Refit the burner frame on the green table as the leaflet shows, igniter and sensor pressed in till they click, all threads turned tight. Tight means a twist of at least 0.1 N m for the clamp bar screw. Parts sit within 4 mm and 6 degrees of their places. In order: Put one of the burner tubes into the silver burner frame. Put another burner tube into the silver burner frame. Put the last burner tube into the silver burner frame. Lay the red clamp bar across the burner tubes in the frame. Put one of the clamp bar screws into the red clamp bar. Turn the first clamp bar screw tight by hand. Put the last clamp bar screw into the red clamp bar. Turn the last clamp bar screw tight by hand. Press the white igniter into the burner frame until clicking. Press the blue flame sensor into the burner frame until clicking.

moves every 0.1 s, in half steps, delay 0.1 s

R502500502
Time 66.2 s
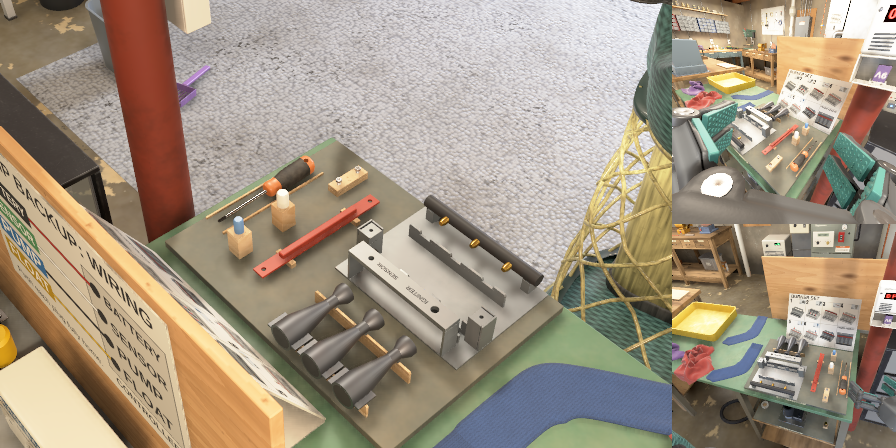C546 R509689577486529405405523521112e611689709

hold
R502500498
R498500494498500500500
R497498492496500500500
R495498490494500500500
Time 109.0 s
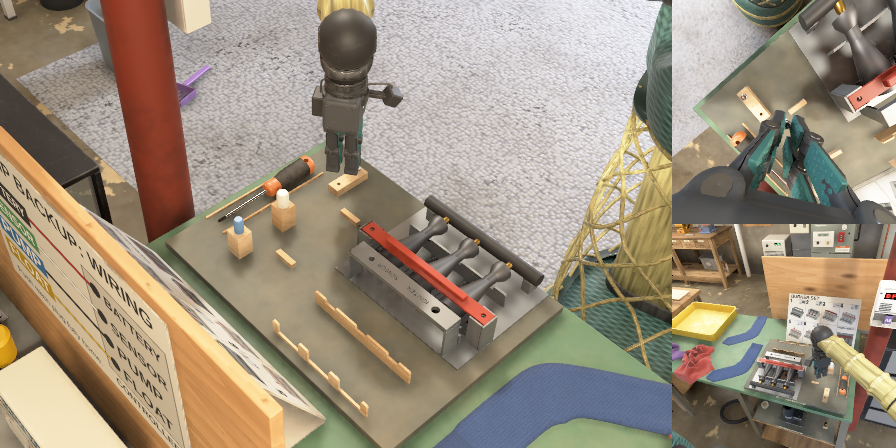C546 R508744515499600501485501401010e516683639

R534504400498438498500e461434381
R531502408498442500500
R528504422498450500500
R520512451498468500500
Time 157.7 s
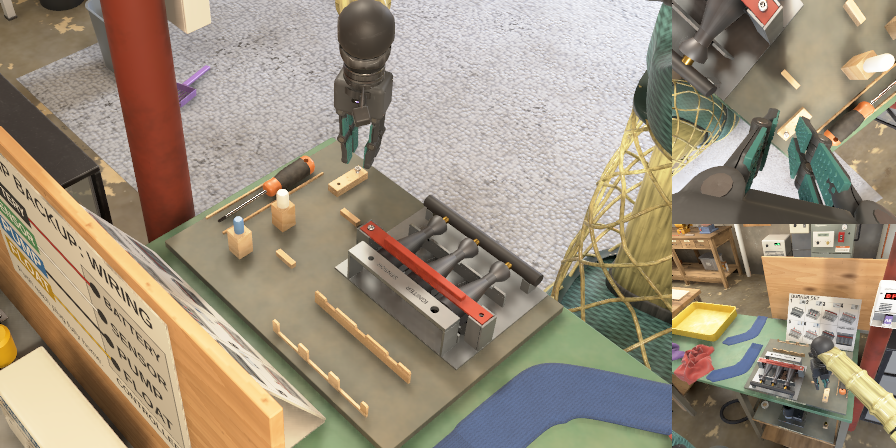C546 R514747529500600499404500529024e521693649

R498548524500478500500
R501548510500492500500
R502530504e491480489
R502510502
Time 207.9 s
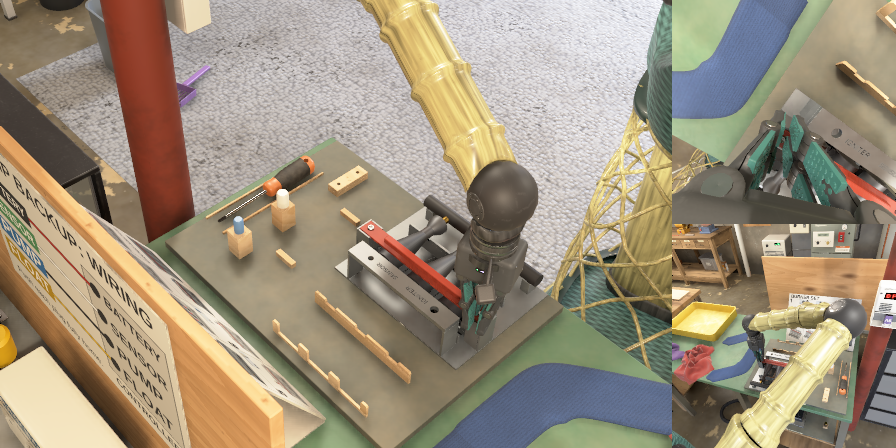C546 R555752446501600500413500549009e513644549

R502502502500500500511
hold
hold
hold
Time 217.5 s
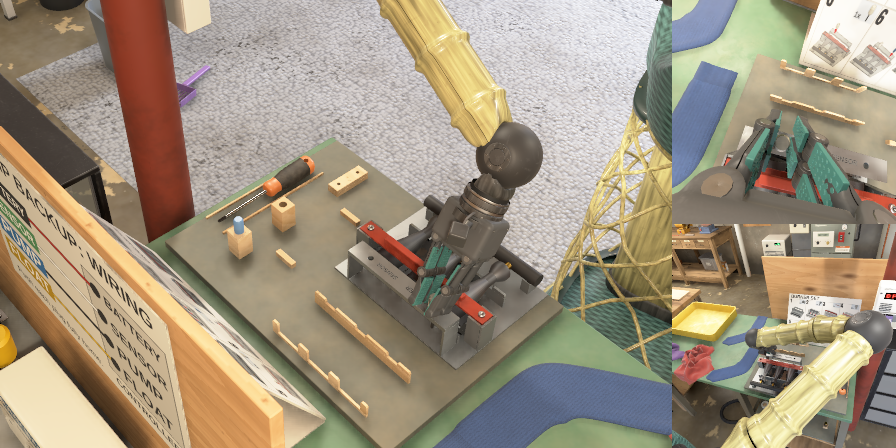C546 R538746449462585465433500574022e509646566

hold
R502486502
R500452502
R491440507500500500496
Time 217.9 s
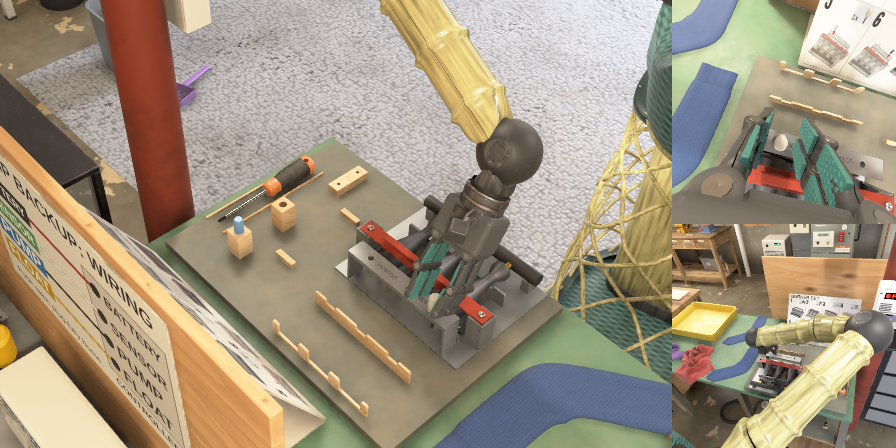C546 R538745449462586465433500574036e509645567

R479456516500502500500
R458480527500504500500
R435496537500504500500
R420502548500506500500
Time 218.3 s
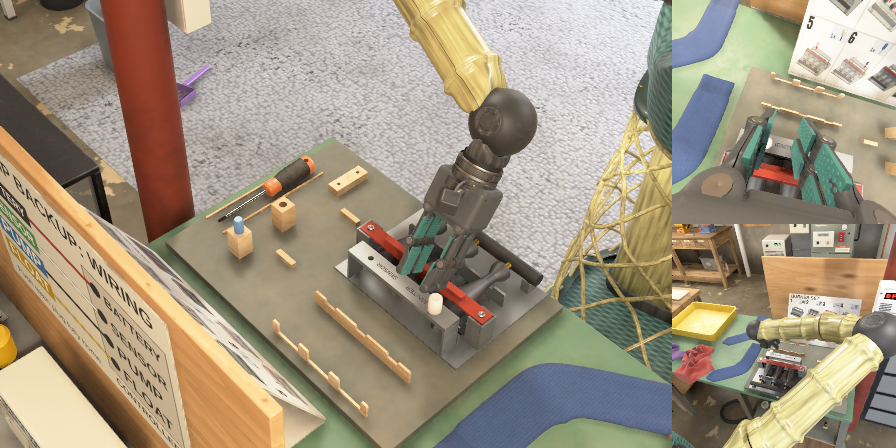C546 R533735452461585465434500575032e510642576

R414502554500506502500
R414502554500506502500e493538570
R414504552500506500500e495540564
R412504554500508500500e500534558
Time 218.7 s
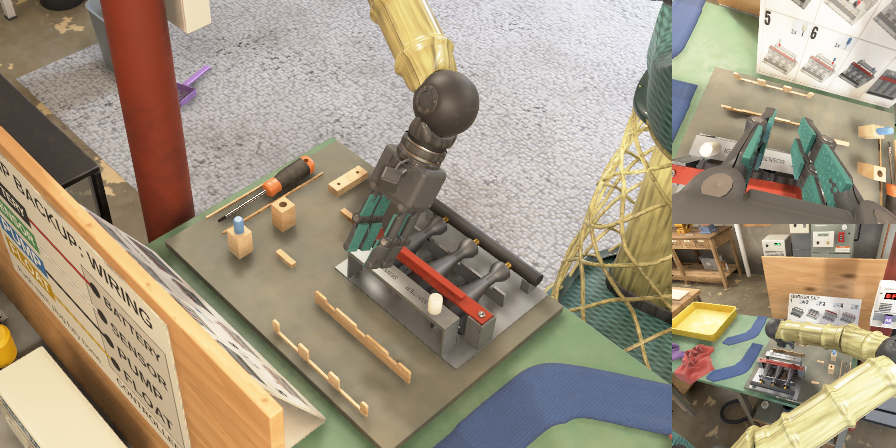C546 R514735463460585467437500577032e508650595

R412504554502508500500e500534554
R412502554502506502500
R412502554500506502500
R412502554500508502500
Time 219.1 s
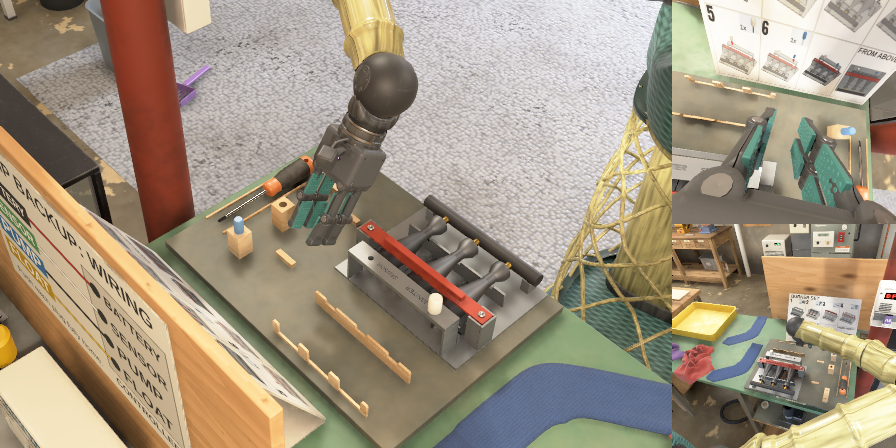C546 R494736475459586469440500580032e508659611

R412502554500508500500
R416504550500506500500
R420510548500506502500
R439518538
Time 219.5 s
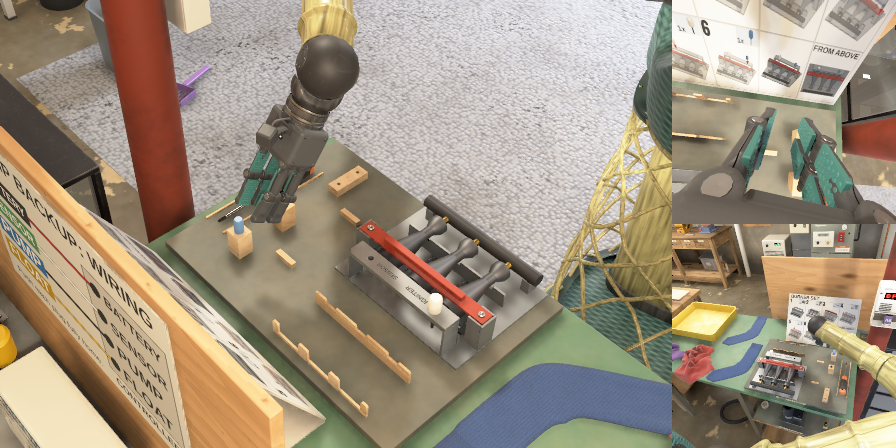C546 R474737486458586471444501583032e510667623

R468528522502502502500
R489528509
R500516502500502502500
hold
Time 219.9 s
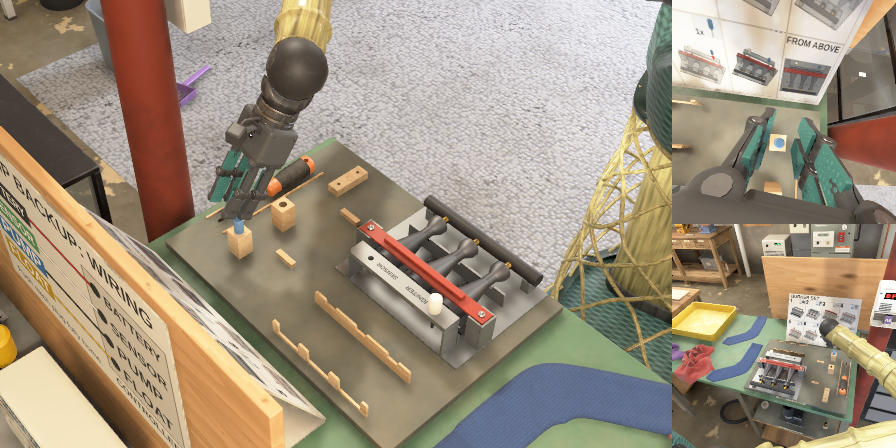C546 R465742492457586473446500584032e511670626

R504500502
hold
R502500500
hold
hold
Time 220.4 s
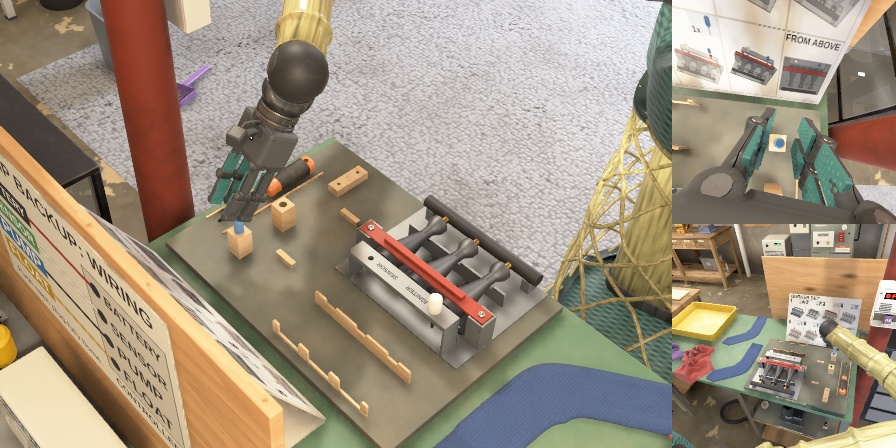C546 R465743492456586473447500585032e511671626

R502526504500498498500
R502552506
R502548504
R504528502
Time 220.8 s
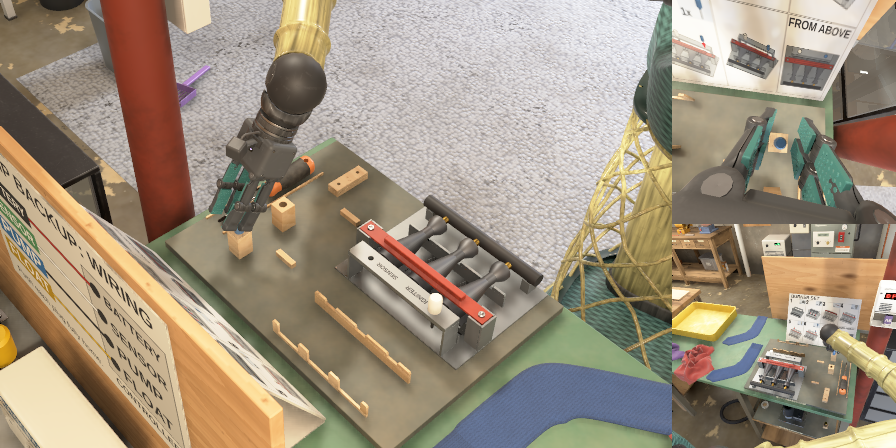C546 R465750492457586472446500584032e511671625

R504510502
hold
hold
R502500502500500500468
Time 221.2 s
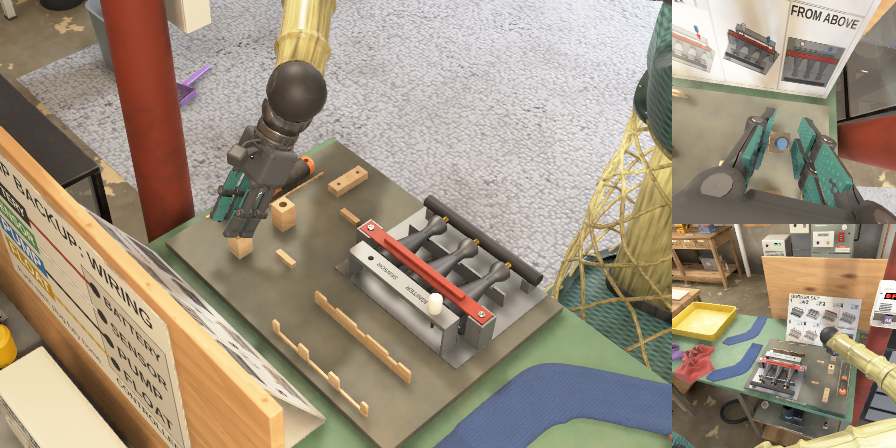C546 R465752492457586472446500584032e510672625

hold
hold
hold
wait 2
R504456500
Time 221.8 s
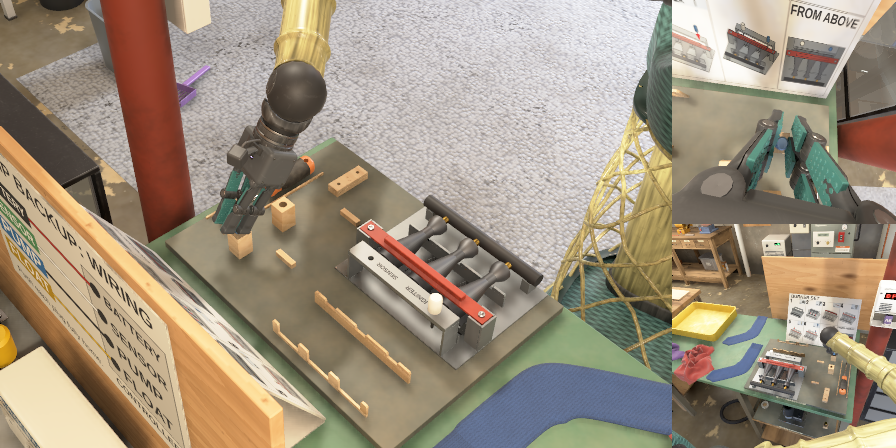C546 R465752492457586472446500584015e510672625

R504414500
R508408501
R512426497
R523450492
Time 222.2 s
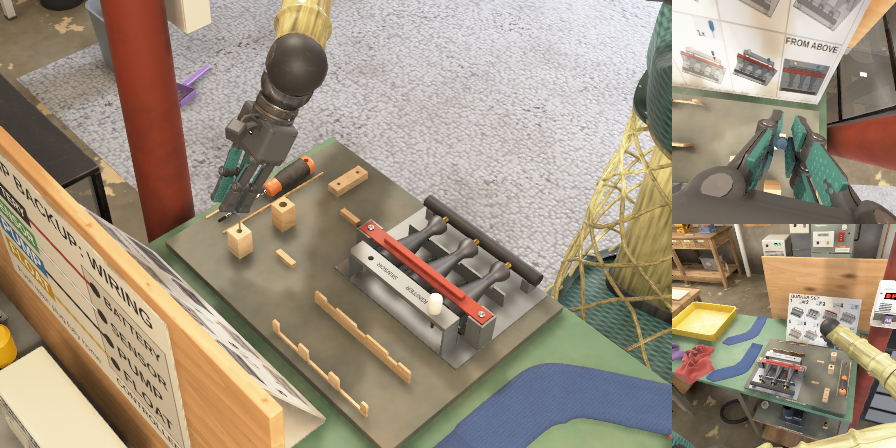C546 R466738492457586472446501584015e512671627

R539470487
R562484479
R580494472
R591502467e489468455
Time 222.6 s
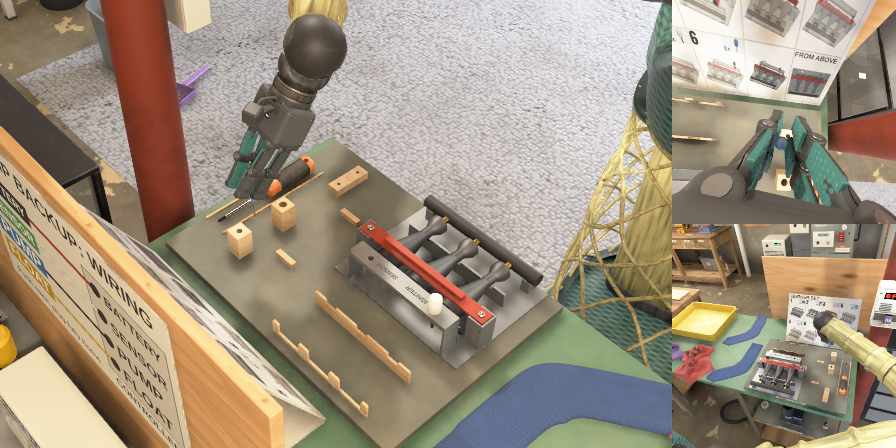C546 R474730489457586472446500584015e511667626

R597504467e488470447
R597502467e488462441
R597502465e491452433
R597502465
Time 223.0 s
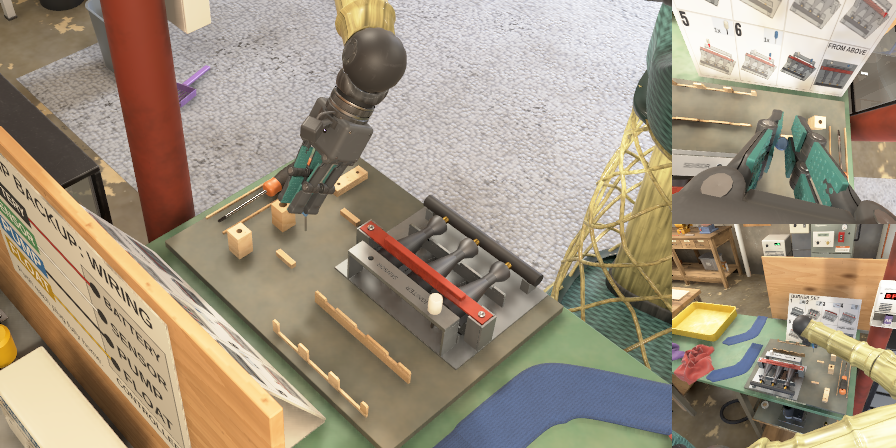C546 R494731481457586472446500584015e510661617

R593502467
R572506475
R545512485
R523510494
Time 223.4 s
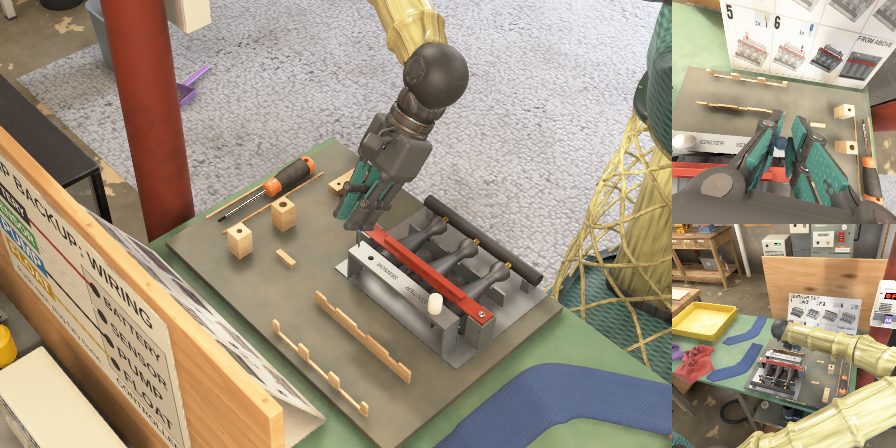C546 R513732474457586473446500584015e509652604

R510506499
hold
hold
hold
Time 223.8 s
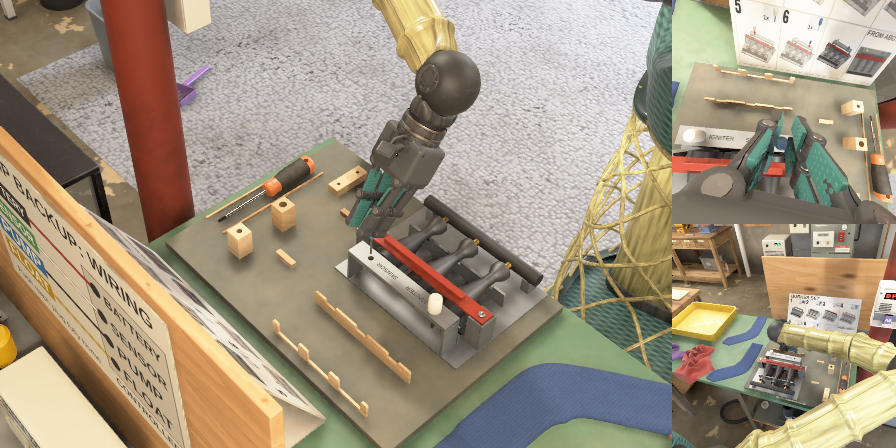C546 R516733473457586472446500584015e509651602

R502508504
R504516506
R504520504
R502520502
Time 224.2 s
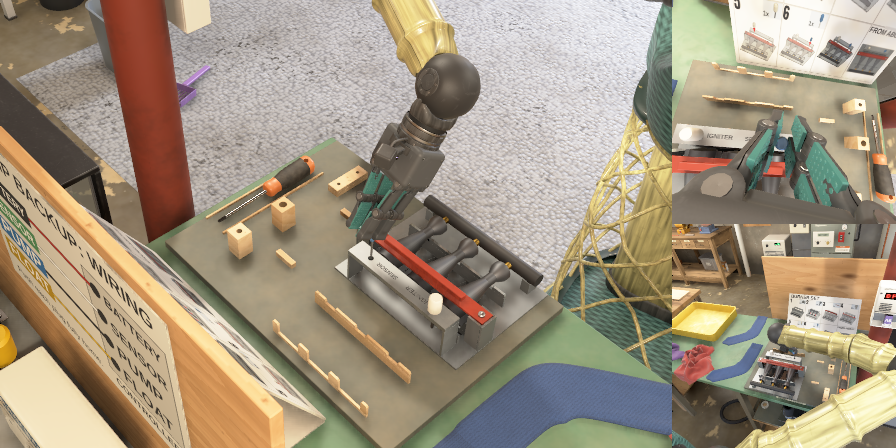C546 R516735473457586472446500584015e508652602

R502514502
hold
hold
hold
R502516500
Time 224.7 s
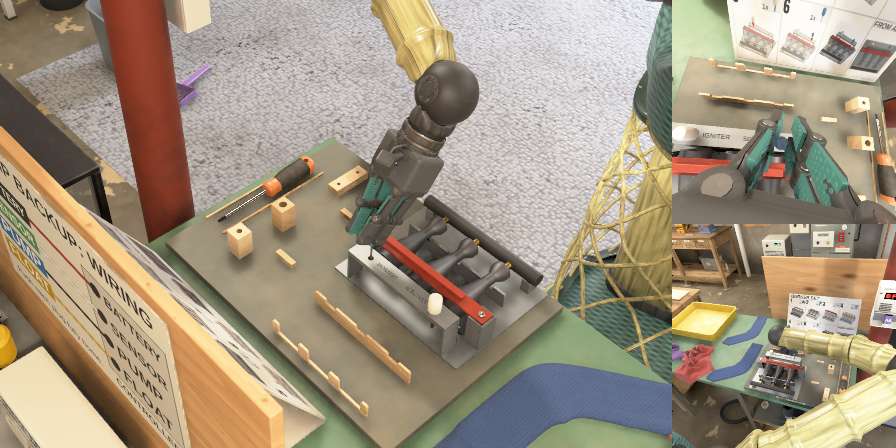C546 R516738474457586472446500584015e508653601

R502532500
R502534500
R502530502
R502524502
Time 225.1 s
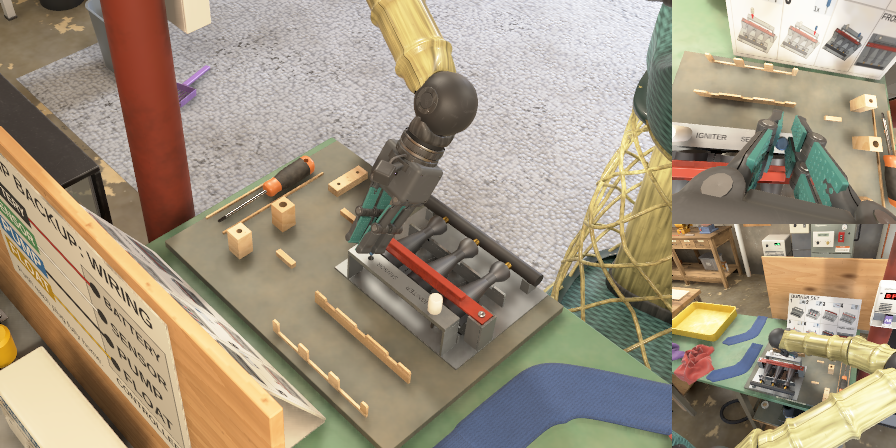C546 R516743473457586472446500584015e507654599

R504520502
R504520502
R502520502
R502522502
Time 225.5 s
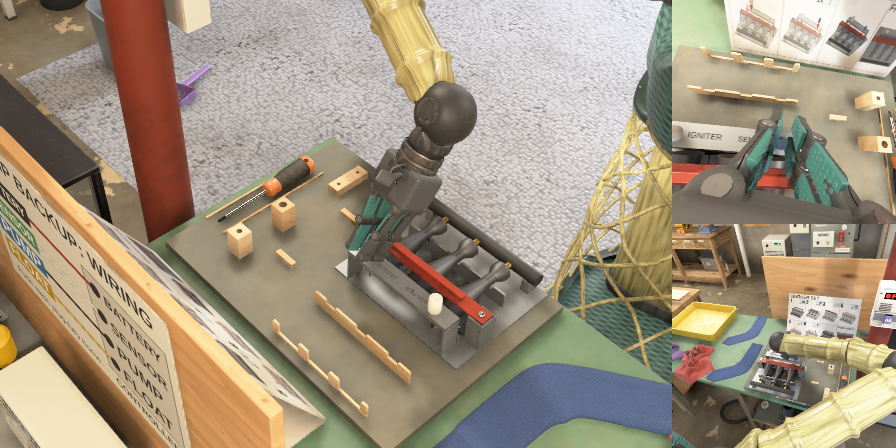C546 R516747473457586472446500584015e507655598

hold
R502514502
R502506502
R502498502
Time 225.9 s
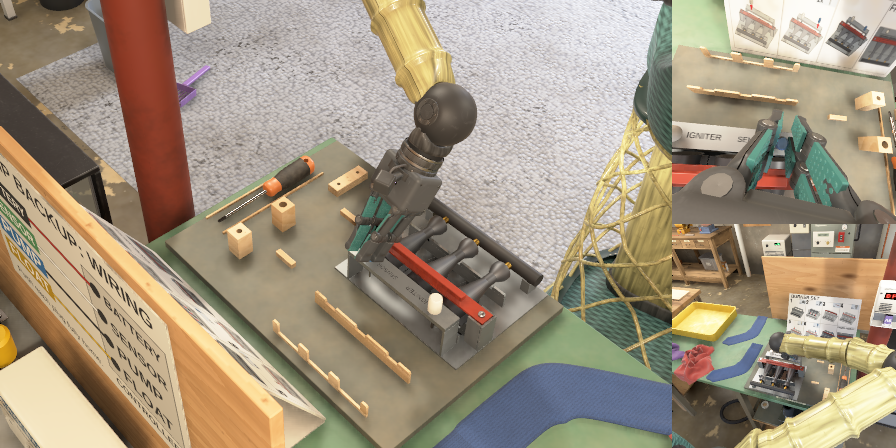C546 R516747473457586472446500584015e507655598

R504492502
R504490502
hold
hold
R504490502500500500517
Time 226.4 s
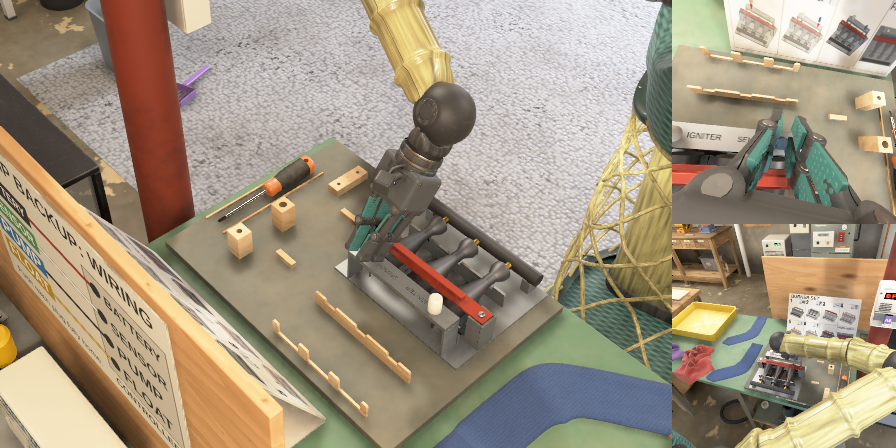C546 R516747473457586472446500584015e507655598

hold
hold
hold
R502486502
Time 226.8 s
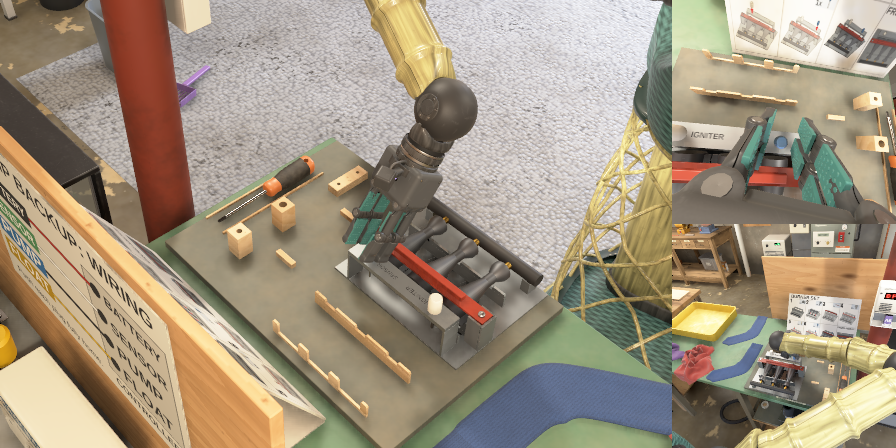C546 R516745474457586472446500584032e507654599

R502454502
R509432509e505486508
R519434515e505488512
R528440524e505492518
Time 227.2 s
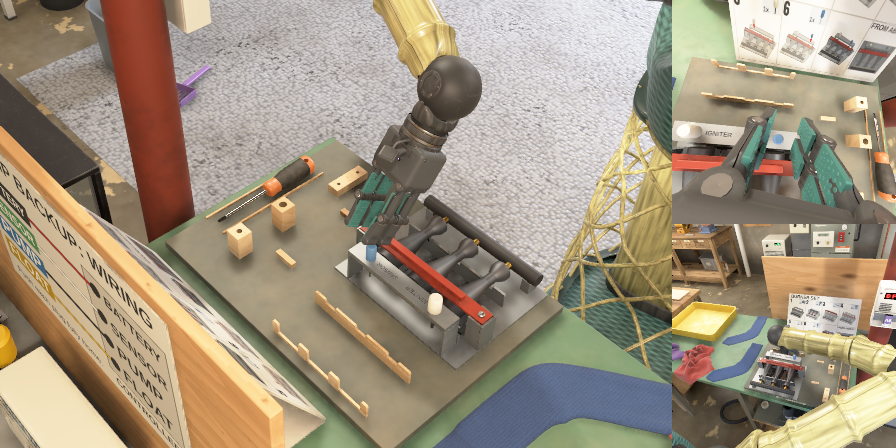C546 R518734475457586472446500584032e508653602

R538442535e506492525
R545440541
R547438544
R538452533
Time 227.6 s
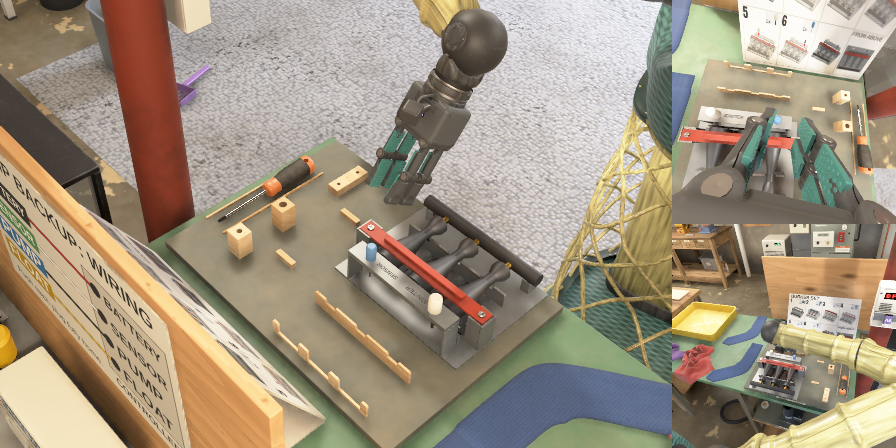C546 R526721482457586472446501584032e510652611

R519480515
R504498502
hold
hold
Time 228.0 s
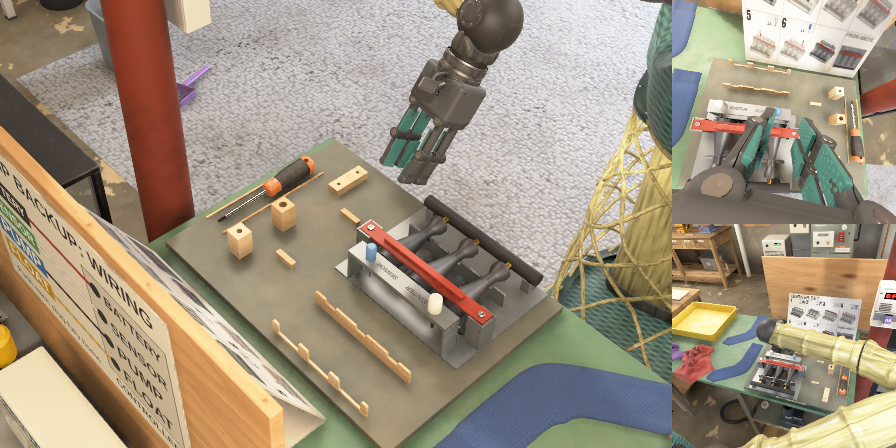C546 R529716485457586472446500584032e511652614

hold
hold
hold
hold
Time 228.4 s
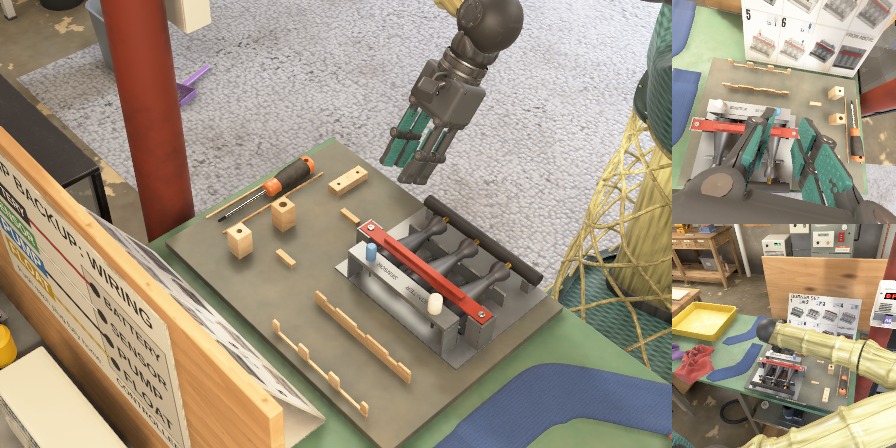C546 R529716485457586472446500584032e511651614

hold
hold
hold
hold
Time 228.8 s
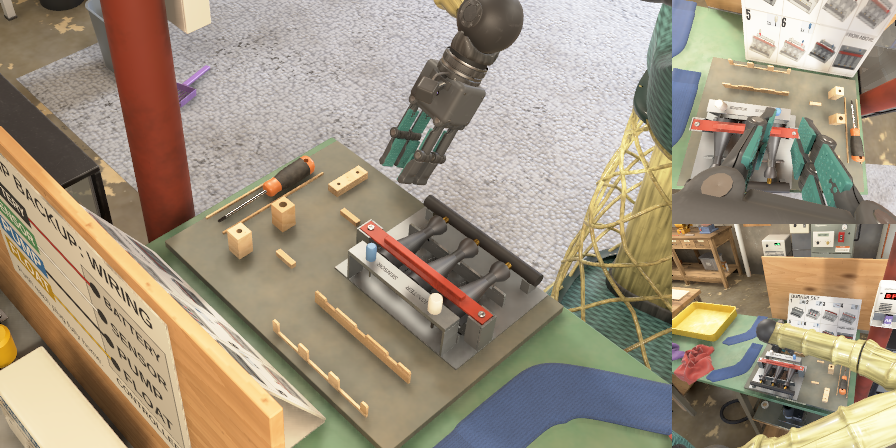C546 R529716485457586472446500584032e511651614

hold
hold
hold
hold
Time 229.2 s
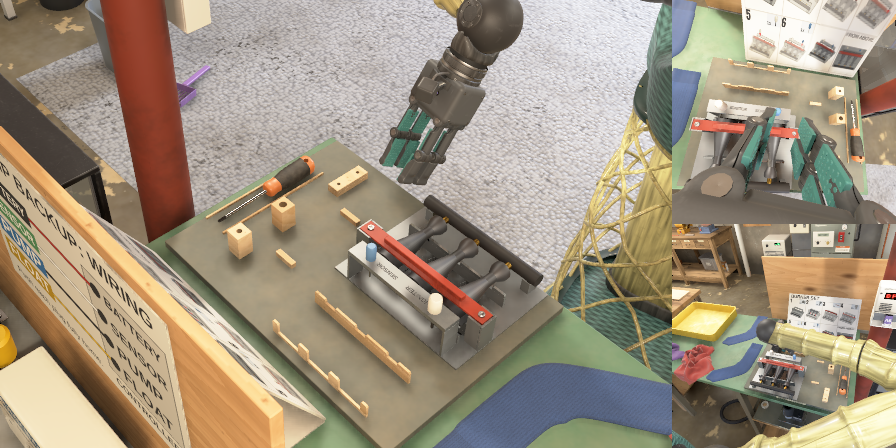C546 R529716485457586472446500584032e511651614

done
